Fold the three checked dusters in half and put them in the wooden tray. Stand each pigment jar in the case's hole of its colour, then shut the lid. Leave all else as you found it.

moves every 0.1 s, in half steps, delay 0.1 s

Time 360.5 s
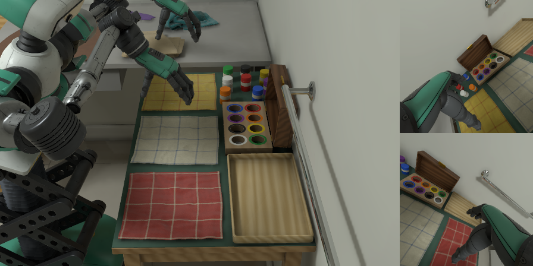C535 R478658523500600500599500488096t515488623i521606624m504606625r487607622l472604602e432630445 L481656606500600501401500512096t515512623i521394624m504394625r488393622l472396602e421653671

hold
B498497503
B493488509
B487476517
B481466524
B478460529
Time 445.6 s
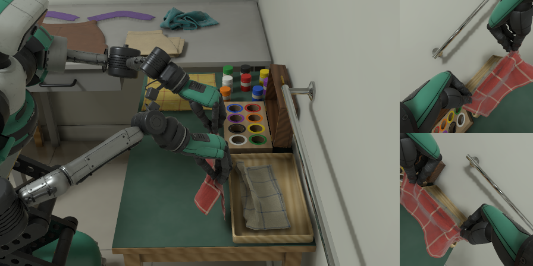C535 R512678471526597500593475527000t516539625i522550626m504547625r488547621l473549610e413648409 L511678518525597501406524525000t514460626i519448626m504450627r487453621l472451609e441671593

R549494504500500488500 L550496503500500488500e503490498
R549496504500500488500 L551496505500500488500
R548496502498500489500 L549496504498500489500
R548498502498500489500 L546498503498500489500
R546500503500500488500 L546500503500500488500
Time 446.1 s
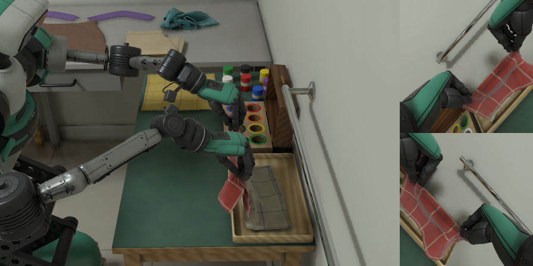C535 R525677472535594500590467527000t516539625i522550626m504547625r488547621l473549610e420649414 L524677519534594501409533525000t514460626i519448626m504450626r487453621l472451609e442669591

R543502503500500488500 L546502503500500488500
R542504501500500488500 L544506504500500488500
R543508503500500488500 L543510503500500488500
R543512503500500488500 L543514503500500488500
R542514501501500490500 L543516503498500489500
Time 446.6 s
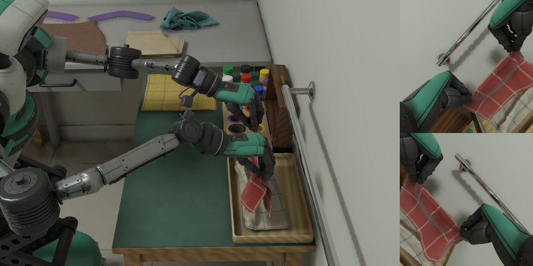C535 R537678473543590500587458527000t516539625i522550626m504547625r488547621l473549610e425651419 L537678519543590501412541525000t514460626i519448626m504450626r487453621l472451609e442669587

R539516503499500491500 L540516502499500491500
R538516501499500491500 L538516501499502491500
R535514500500500493500 L536514502500500493500
R532514500500500496500 L533516501499500494500
R530512499500500496500 L528514500500500496500
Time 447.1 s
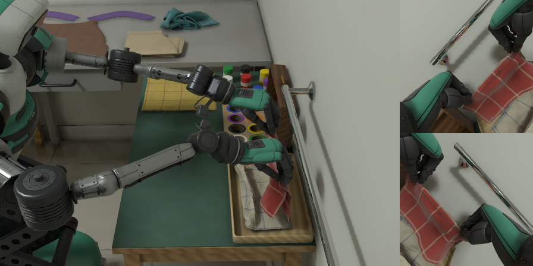C535 R548682474549587501584452527000t516539625i522550626m504547625r488547621l473549610e430654425 L547682520549587501415547525000t514460626i519448626m504450626r487453621l472451609e443669582

R526514501 L526514501
R522514501 L522512501501500497500
R518512499499500498500 L519512501
R513510499 L513510499
R511506498 L512506500499500498500
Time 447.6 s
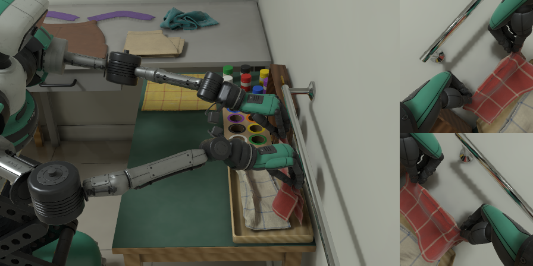C535 R554686474551586501583451527000t516539625i522550626m504547625r488547621l473549610e433655430 L553686520551586501416549525000t514460626i519448626m504450626r487453621l472451609e443668578

R507504500 L507504500
R504502500 L504504500
R502500499
hold
hold
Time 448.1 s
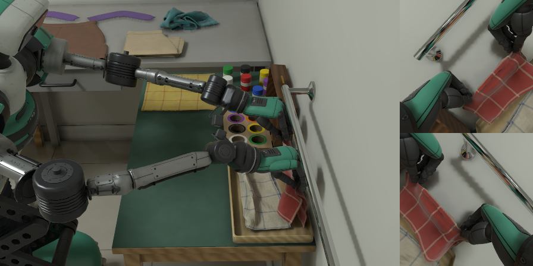C535 R556687474551586501583451527000t516539625i522550626m504547625r488547621l473549610e434656431 L555687520551586501417550525000t514460626i519448626m504450626r487453621l472451609e443668576

hold
hold
R500494500501500497500 L501494502
R500490500 L501490502501500497500e501490506
R501486497500500496500 L500484500500500496500e501490506
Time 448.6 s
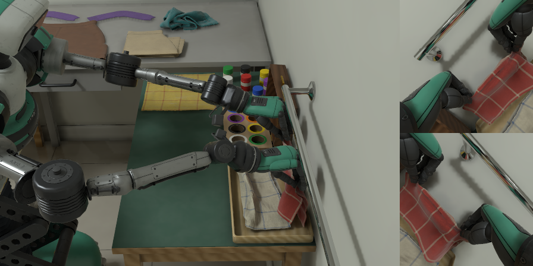C535 R556686474552585501582450527000t516539625i522550626m504547625r488547621l473549610e434656431 L555686520552585501417550525000t514460626i519448626m504450626r487453621l472451609e443667577

R501484497500500496500 L499484503500500496500
R500486500 L499484503
R500488500501500497500 L501488502501500497500
hold
R499496498
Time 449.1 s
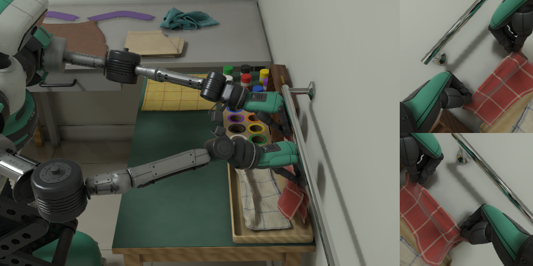C535 R556683474554584501581447527000t516539625i522550626m504547625r488547621l473549610e434655430 L556683520554584501419552525000t514460626i519448626m504450626r487453621l472451609e443666577

hold
hold
hold
hold
hold
hold
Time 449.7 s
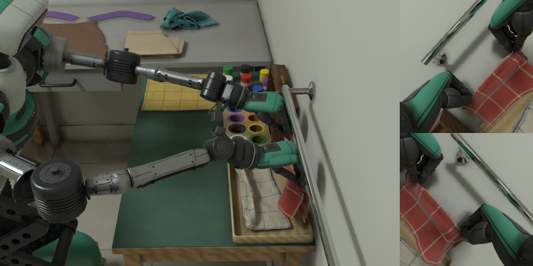C535 R556683474554584501581447527000t516539625i522550626m504547625r488547621l473549610e434655430 L556683520554584501419552525000t514460626i519448626m504450626r487453621l472451609e443666577

hold
R500502500 L498502501
R500506500 L498506501
R497512499498500501500 L498512501501500502500
R496516500499500503500 L496516500499500503500
R493518500 L492518498499500503500
R488518500499500503500 L488518500
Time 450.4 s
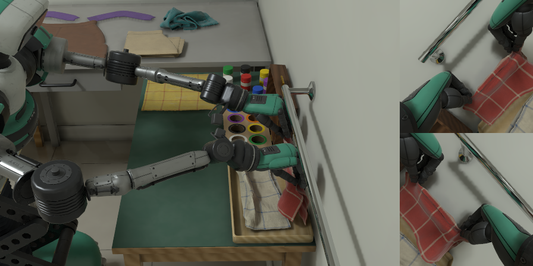C535 R556686474553585501581448527000t516539625i522550626m504547625r488547621l473549610e433656430 L555686520553585501418551525000t514460626i519448626m504450626r487453621l472451609e443668578

R482516501499500503500 L482514501501500502500
R477514500 L478512501499500503500
R474512499501500502500 L475512501499500503500
R474512499 L475514501
R477516500499500503500 L477514500501500502500
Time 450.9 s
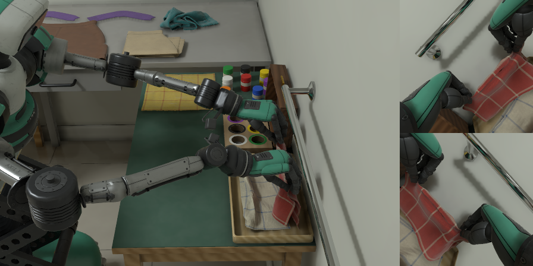C535 R550690474552586501582450527000t516539625i522550626m504547625r488547621l473549610e430658426 L550690520552586501417550525000t514460626i519448626m504450626r487453621l472451609e442672582

R479518500499500503500 L479518500500500504500
R481518499499500503500 L479518500
R479518500 L479518500
R479518500 L479518500
R481516499 L482516501
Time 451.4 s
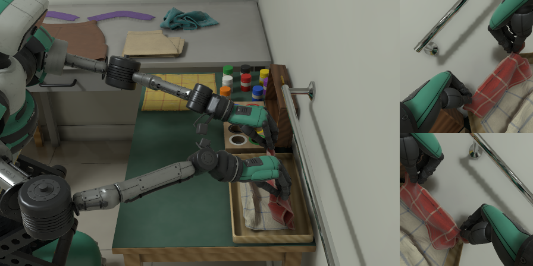C535 R545695474550586500583451527000t516539625i522550626m504547625r488547621l473549610e427660423 L544695520550586501416549525000t514460626i519448626m504450626r487453621l472451609e440676586

R483514498 L484516500
R486514499 L486514499
R490510499 L489510502
R494506501 L494506501
Re499492498
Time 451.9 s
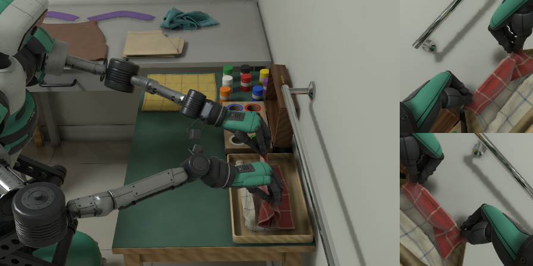C535 R542698474550586500583451527000t516539625i522550626m504547625r488547621l473549610e425662421 L541699520550586501416548525000t514460626i519448626m504450626r487453621l472451609e439679588

hold
hold
hold
hold
R496502500 L496502500
R493504500 L491504501
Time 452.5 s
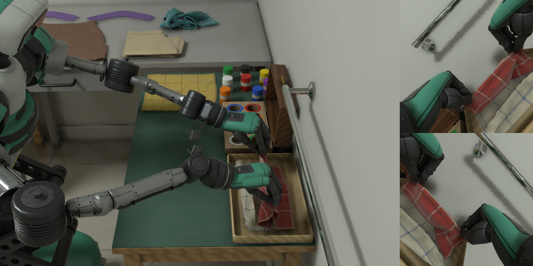C535 R541699474550586500583451527000t516539625i522550626m504547625r488547621l473549610e425661421 L541699520550587501416548525000t514460626i519448626m504450626r487453621l472451609e439679588

R487508498501500502500 L487510501
R483512498 L484512500501500502500
R479516500 L479516500499500503500e496504514
R478516499499500503500 L479516500499500503500e497506515
R478516499 L480516502499500503500e495508512
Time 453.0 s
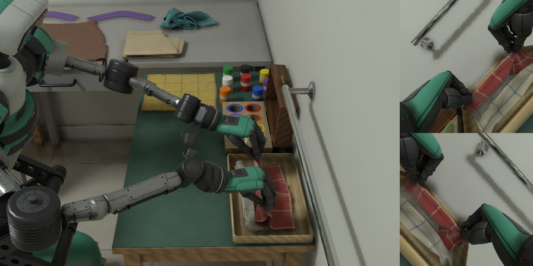C535 R537702474549587501584452527000t516539625i522550626m504547625r488547621l473549610e423662418 L536702520549587501415548525000t514460626i519448626m504450626r487453621l472451609e438681591

R478518499500500504500 L479518500500500504500
R479516500500500504500 L479514500500500504500
R479516500499500505500 L478516501500500504500
R479514500499500505500 L479514500500500504500
R481512499500500504500 L482512501500500504500
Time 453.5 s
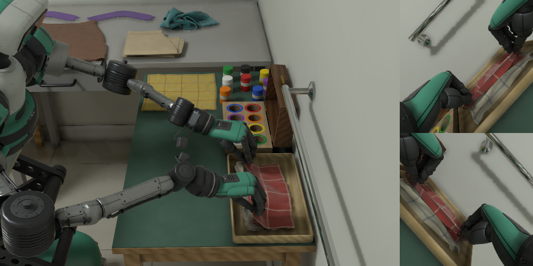C535 R531706474546589500586456527000t516539625i522550626m504547625r488547621l473549610e421663416 L531707520546589501414544525000t514460626i519448626m504450626r487453621l472451609e436684593

R483508498 L484506500500500504500
R488504500501500502500 L488504500
hold
L498500501
hold
hold
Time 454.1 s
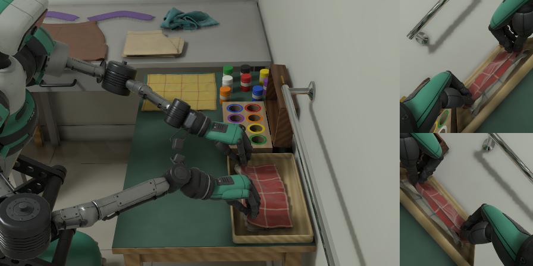C535 R529708474544590501586457527000t516539625i522550626m504547625r488547621l473549610e419663415 L528708520544590501413542525000t514460626i519448626m504450626r487453621l472451609e436685594

R497502499499500503500 L496502500
R495504499 L496504500499502503500
R493506500 L494506501
R493506500499500503500 L494506501499500503500
hold
hold
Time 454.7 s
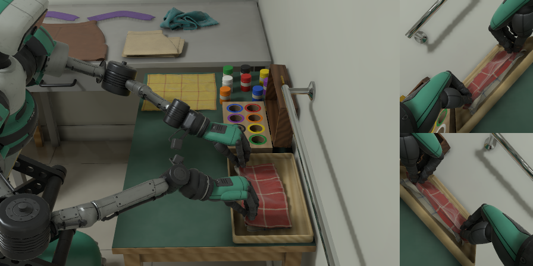C535 R528709474542591500587459527000t516539625i522550626m504547625r488547621l473549610e419663415 L527710520542591500412541525000t514460626i519448626m504450626r487453621l472451609e435685594

hold
R499500498t502523491i498488495m501495497r500501500 Lt503474490i500515494m501507496r500499500l500499500
R497500499t501515495i499493497m500499498r500503500l500502500 L498498501t503482494i501510496m501505497r500498500
R497498499t500501499i500507501m500508500r500508500l499507500 L498498501501500502500t502497497i502499499m500496498r500492501l500493500
R500496500500500504500t499503499i500504501m500505500r500505500l500504499 L498496501500500504500t501496498i501502499m500500499r500497500l500497500
R500494500500500507500t500498499i499509499m500511500r500509500l500507500 L500494500501500506500t501502498i500497499m500495499r500493500l500493500
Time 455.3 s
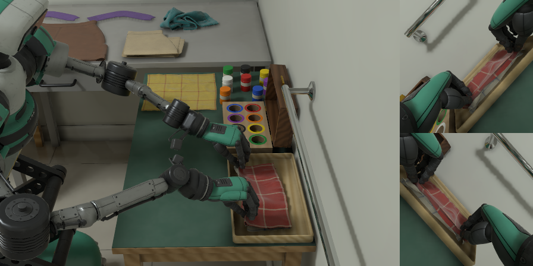C535 R527709473541591500588460527000t515538625i521552626m504552625r488553621l472554609e419663415 L527710520541591500412540525000t515460625i521446626m504448625r487448622l472446609e435685594

R498494501501498509500t500501499i500506499m500503500r500502500l500503500 L500494500501500509500t500501499i500499499m500497500r500497500l500497500
R497492499501500509500t500495499i500513498m500507500r500507500l500507500 L497492499499500510500t501507498i500492498m500490499r500492500l500493500
R497488499501500509500t500498500i500503500m500501500r500502500l500503500 L495488499501500509500t500503500i500496500m500497500r500497500l500497500
R496486500501500509500t500493500i500505500m500507500r500508500l500508500 L495486499501500509500t500507500i500493500m500493500r500493500l500493500
R494482501499500510500t500496500i500500501m500504500r500504500l500505500 L493482500501500509500i500496501l500494500
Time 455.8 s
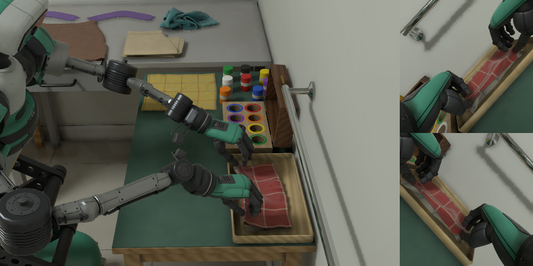C535 R527707473533594501591468527010t515535624i521561625m504559625r488559621l473561609e420660415 L526708520533594501409532525010t515465624i521441625m504441625r487441621l472440609e437683593

R492480502500500512500t500491500i500507500m500509500r500509500l500509500 L491480501500500512500t500509500i500491500m500491500r500490500l500492500
R491474501501500513500t500497500i500502500m500502500r500502500l500503500 L491476501499500514500t500503500i500497500m500498500r500497500l500497500
R487472501501500513500t500493500i500506500m500506500r500507500l500507500 L489472502499500514500t500507500i500494500m500494500r500493500l500493500
R482468501499500514500t500492500i500508500m500508500r500508500l500508500 L484468500501500513500t500508500i500493500m500492500r500492500l500491500
R478466501499500514500 L476466502501500513500
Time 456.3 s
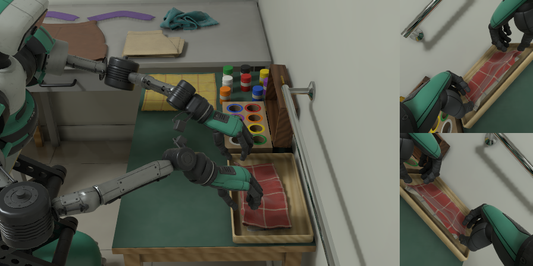C535 R523701473522598500594479527028t515525624i521568625m504568625r487569621l472571609e421656416 L523702520522597500405521525028t515475624i521432625m504431625r487431622l472429610e439679592

R473464504499500514500 L473464504499500514500e507478505
R465466507501500513500 L465468507501500513500e505482513
R457468509500500512500 L457468509502500511500e502488515
R450472510501500509500 L449472511501500509500e496496521
R445474513 L445474513500500507500
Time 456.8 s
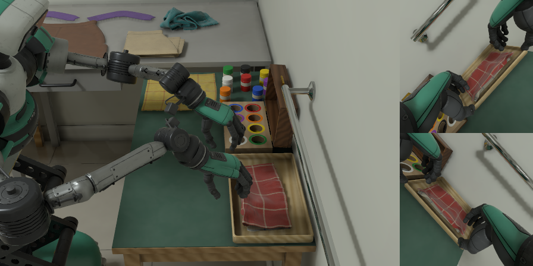C535 R513693475512599500596489527038t515521624i521573625m504574625r487574621l472576609e419652413 L512693522512599500404512525038t515480624i521427625m504426625r487426621l472424609e439675595

R445482513500500504500 L447484517
R452490514499500505500 L452492514500500504500
R465496511500500504500 L465496511500500504500
R476498507 L476498507
hold
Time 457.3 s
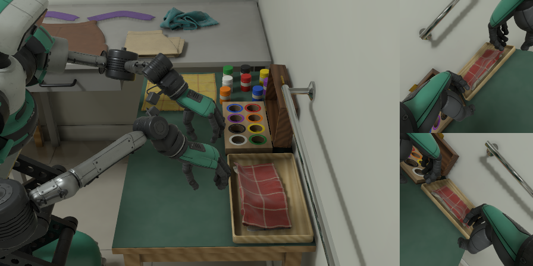C535 R502690478509600500596491527038t515521624i521573625m504574625r487574621l472576609e414651410 L501691525509600500403509525038t515480624i521427625m504426625r487426621l472424609e437677600

hold
R500500500
hold
B500501500
B500508500
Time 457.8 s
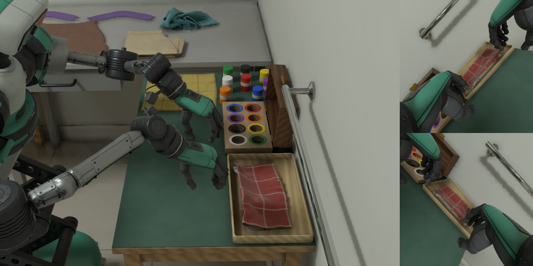C535 R502690478509600500596491527038t515521624i521573625m504574625r487574621l472576609e414651410 L501691525509600500403508525038t515480624i521427625m504426625r487426621l472424609e437677601

B500520500
B500535499
L499498510 B500548499
B500557500
B500561500
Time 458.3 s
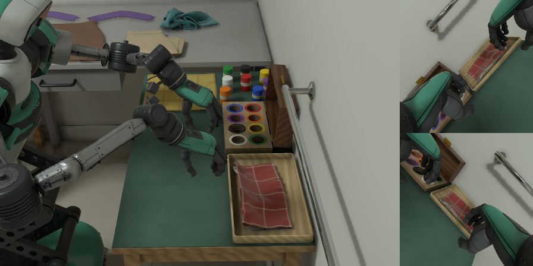C535 R501690497509600501596491527038t515521624i521573625m504574625r487574621l472576609e414651429 L501691544509600501403508525038t515480624i521427625m504426625r487426621l472424609e437677620

B500562499
L499500498 B500559499
B500552500
B500541500
B500528500
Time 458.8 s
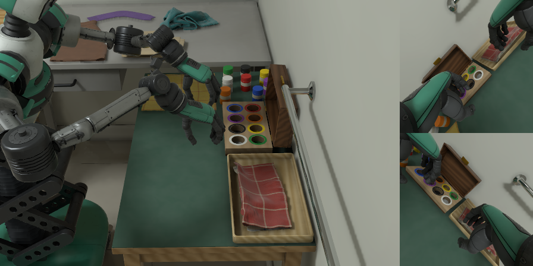C535 R501690527509600500596492527038t515521624i521573625m504574625r487574621l472576609e413651458 L500691573509600500404509525038t515480624i521427625m504426625r487426621l472424609e437677648

B500513500
hold
hold
R498500501 L498500501 B500501500
R496498514 L496498514
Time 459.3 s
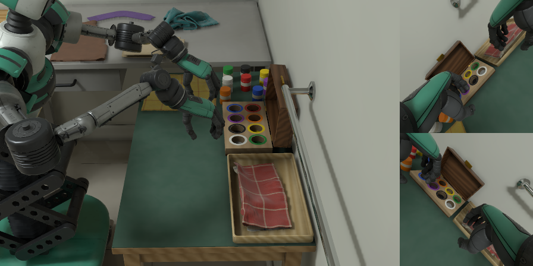C535 R501690528509600501596491527038t515521624i521573625m504574625r487574621l472576609e413651461 L500691575509600501404508525038t515480624i521427625m504426625r487426621l472424609e437677652

R494498525 L495498526
R490498531 L492500530
R489500537 L488502535
R487500545 L487500545i500499500
R484502556 L486500555t500495500i500501500m500501500
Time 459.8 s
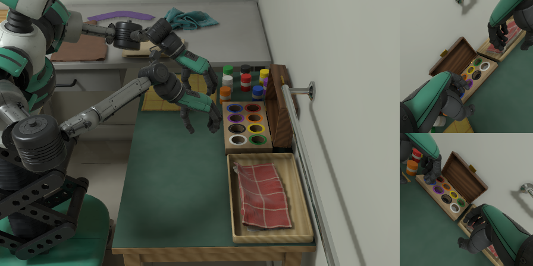C535 R498690538509600500596491527038t515521624i521573625m504574625r487574621l472576609e417651464 L498691584509600500404509525038t515480624i521427625m504426625r487426621l472424609e434678659

R482502561 L484502560t500500501i500499500m500499500
R482504564 L483502563t500495500i500502500m500501500
R483504566t501501500 L482504564t500502500i500500501r500501500
R481504567t501500500i500499500m500499500 L483504566
R481504567500498500500 L481506567e461494555
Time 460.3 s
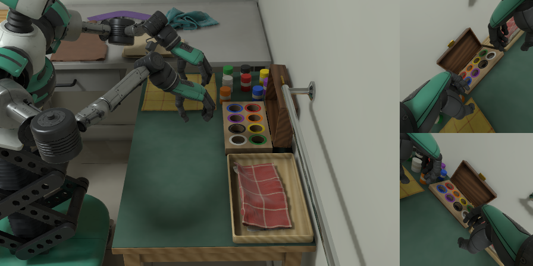C535 R494691554509600500596492527037t515521624i521573625m504573625r487574621l472576609e425651472 L493692601509600500404509525036t515478624i521427626m504427625r487427621l472424609e425680673

R483504566 L481504567e457490557
R484506567r500499500l500499500e533494541 L484504567l500501500
R484506567e532494544 L485506566
R484506567e531496545 L484508567
R483508566 L483508566
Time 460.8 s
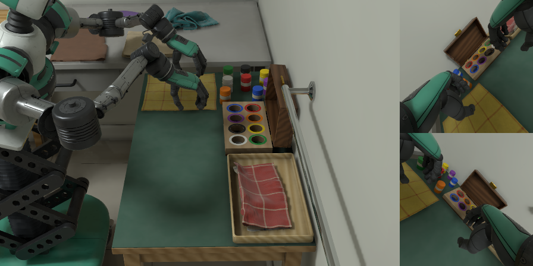C535 R489693572509600500596492527037t515521624i521572625m504573625r488573621l472575609e434650483 L489693618509600501404509525037t515479624i521427626m504427625r487427621l472425609e413677687

R483508566 L484508567498498501500i500501499m500499500r500501500
R482508568t500505500i500498500m500499500 L484508567t500499500m500501500
R484510572t500501500i500499500r500499500 L483510570t501500500m500499500l500501500
R484512572t500505500i500497500 L484512572t501495500i500503500m500501500
R482514573t499499500i500500501l500499500 L485514574t500499500i500501500m500501500
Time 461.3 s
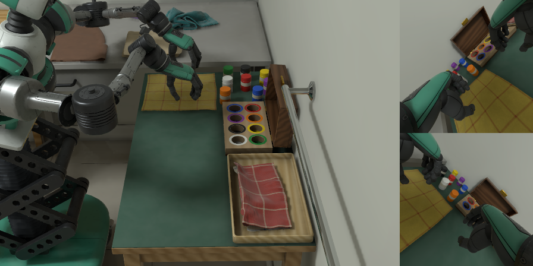C535 R485696590508600500596492527033t516523624i521571625m504572625r488572621l472575609e441651498 L484696636509600500403509524035t515478624i521429625m504427625r487428621l472426609e397671698

R483516570i500501500 L484516572t500495499i500502500
R485518566i500501500m500499500 L485520569t499501500i500499500m500501500r500501500
R486520559t500499500 L487522561
R488524551 L489524553
R491526540 L492526542
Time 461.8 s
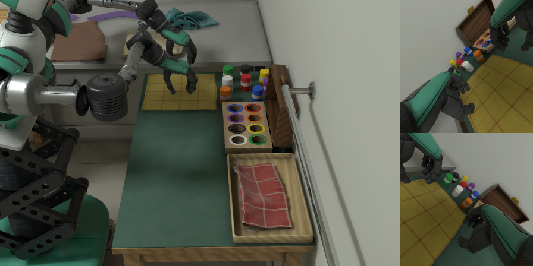C535 R481701607508600500596492527033t515523624i521571625m504571625r488572621l472574609e444653514 L480701653509600500403509525033t515477624i521429625m504429625r487429621l472426609e382659704

R493528532 L493528532
R494530522 L494530522
R496530516 L495530515
R497522511 L496524509
R499514505 L499516505
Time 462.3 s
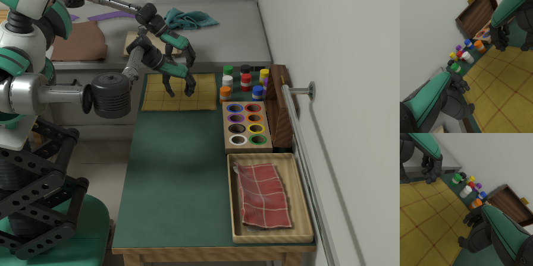C535 R480709613508600500596492527033t515523624i521571625m504571625r488572621l472574609e445656520 L479709658509600500403508525033t515477624i521429625m504429625r487429621l472426609e378655705

R500506500
hold
hold
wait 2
R500502500 L500504500
R499506498502500499500 L501508497
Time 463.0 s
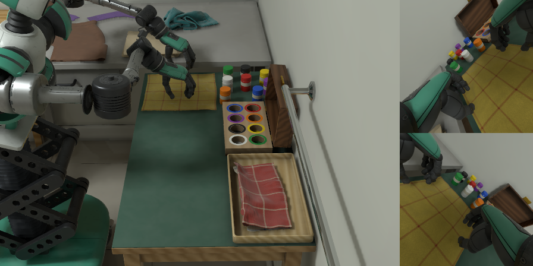C535 R480710613508600500596492527033t515523624i521571625m504571625r488572621l472574609e445657520 L479709659509600500403508525033t515477624i521429625m504429625r487429621l472426609e378655705

R498512497 L502512496498500501500
R497516495 L504514495
R497516495503500501500 L504516495
R498516497 L502516496497500499500
R498514497 L502514496
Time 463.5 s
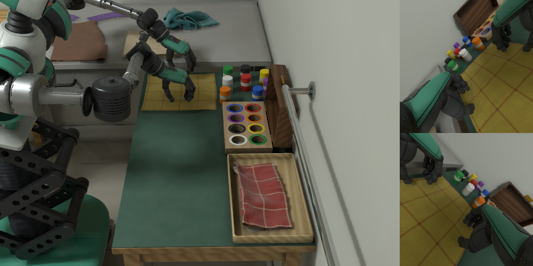C535 R479713612509600502596491527033t515523624i521571625m504571625r488572621l472574609e445659518 L480713658508600499403508525033t515477624i521429625m504429625r487429621l472426609e379658705

R498510497 L501510497
hold
L500500500
L500500500
R500500500
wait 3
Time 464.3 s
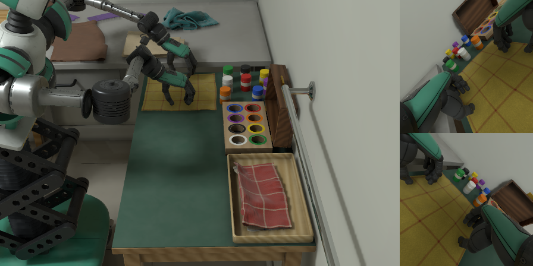C535 R479715611508600502596491527033t515523624i521571625m504571625r488572621l472574609e444659518 L480715657509600498403509524033t515477624i521429625m504429625r487429621l472426609e380658705

hold
hold
R500506500t500499500m500501500 L500506500t500501500i500499500r500499500
R500512500 L500512500
R499510498
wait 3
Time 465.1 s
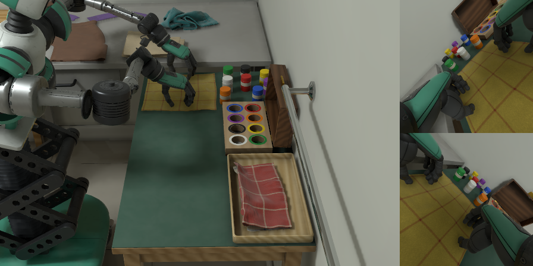C535 R479717611508600502596491527034t515523624i521571625m504572625r488572621l472574609e444660518 L480716657509600498403509524034t515478624i521428625m504429625r487428621l472426609e380659705

R504502500t500498501i500501500m500501500r500501500l500501500 L503502501t500502500m500499500r500499500l500499500
R507502500 L504502500
R512504500 L510502501
R514504501 L514504501t500501501
R518504499 L518504499
R520506498 L519504501t500497500
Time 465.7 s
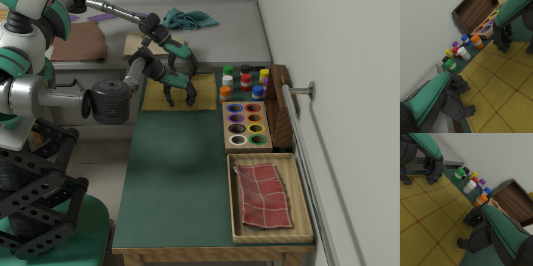C535 R481716611508600502596492527040t516517625i521572625m504573625r488573621l472575609e444660518 L482716657508600498403509524040t515483625i521428625m504428625r487427621l472425609e382662704

R522506499t499505499 L522506501t499494500
R522506499t498508499 L522506501t499491499
R522506499t498510499 L522506501t499490499
R521506500t498510499 L520506502t499488499
R518504499t498510498 L517506502t499488498
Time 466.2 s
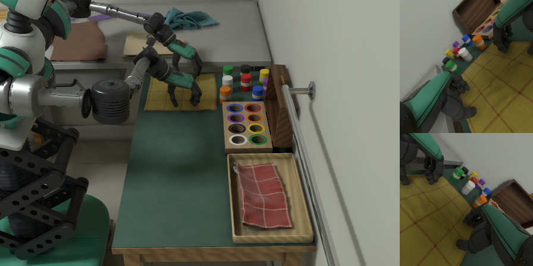C535 R485716611508600502596492527041t516517625i521572625m504573625r488573621l472575609e444660519 L486716657508600498403508524041t516484625i521428625m504428625r487427621l472425609e385666703

R513504499t498510498 L513504502
R509504499t498508498 Lt499490498
L504502500
Rt500504500 L502502499t499497500
hold
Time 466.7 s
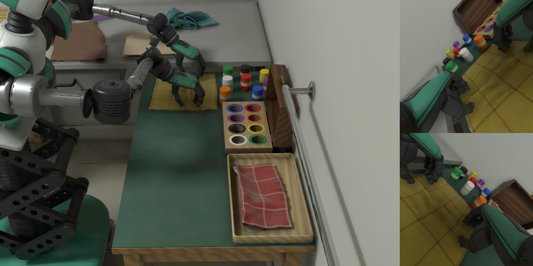C535 R487717611508600502596492527032t514526623i521572625m504573625r488573621l472575609e444660519 L488717658508600498403509524030t515473623i521428625m504428625r487427621l472425609e386667703

Rt501500501 Lt500501501
Lt500502501
R500500500501500502500t501498500 L500500500499500503500t501504501
R498498501499500505500 L497496499501500506500t501505501
R496496500498500508500t501497500 L496494500503500510500t501506500e506498499
R492496502497500511500t501496501 L493496500503500510500t500505500
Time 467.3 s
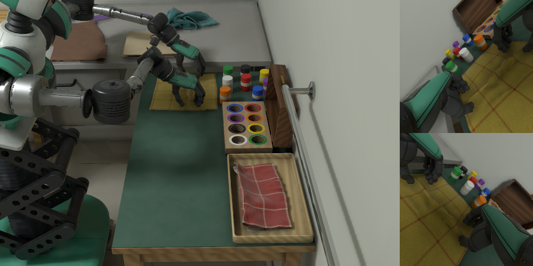C535 R487717611506600502596494527033t515525624i521572625m504573625r488573621l472575609e444659519 L488716657506600499403506524033t515476624i521428625m504428625r487427621l472425609e387667702

R488498500498500508500 L490498499502500508500t500502500
R486504499 L486502499
R488502500t500505500i500495500m500495500r500495500l500495500 L488502500t500495500i500504500m500504500r500505500l500504500
L493500500
R496500500t500506500i500495500l500495500 L497500499t500495500i500504500m500504500r500505500l500505500
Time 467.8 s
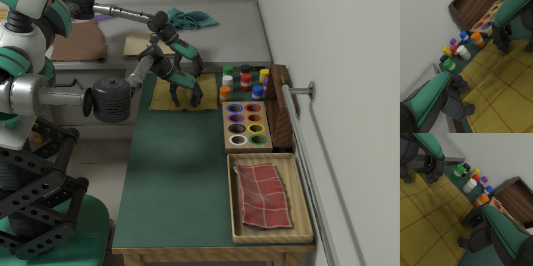C535 R484717611501600501596499527032t515524625i521570626m504570625r488571621l472572609e444659520 L485716658501600500403501524032t515477624i521430625m504429625r487429621l472427609e386666702

Rt500505500i500494500m500495500r500495500l500495500 Lt500496500i500504500m500504500r500505500l500505500
Rt500504500i500495500m500495500l500495500 Lt500496500i500504500m500504500r500505500l500505500
Rt500504500i500494500r500495500l500495500 Lt500496500i500504500m500504500r500505500l500505500
Rt500504500i500494500m500495500r500495500l501494500 Lt500496500i500504500m500504500r500505500l500506500
Rt500505500i500494500m500495500r500495500l501494500 Lt500496500i500504500m500504500r500505500l500506500
